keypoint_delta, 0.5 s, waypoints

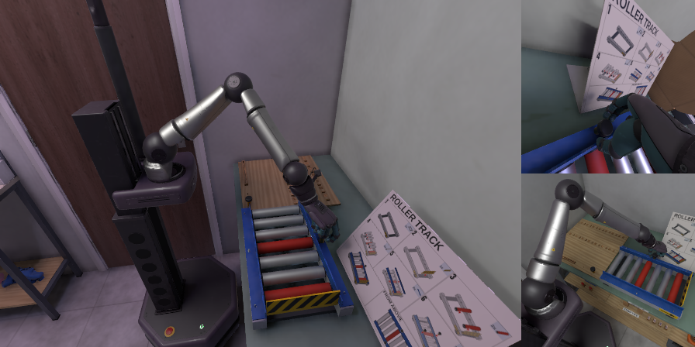R 191 637 594, 0 100 1, 76 1 -65, 37, tips 15 21 125, 24 72 125, 7 73 125, -10 40 63, -22 40 57. Base. Camera 745, -2 55 84, 100 3 0

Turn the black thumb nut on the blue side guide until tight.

R502496501493500457510498542t500500500i500500500m500500500r500500502l500500502 B500500500
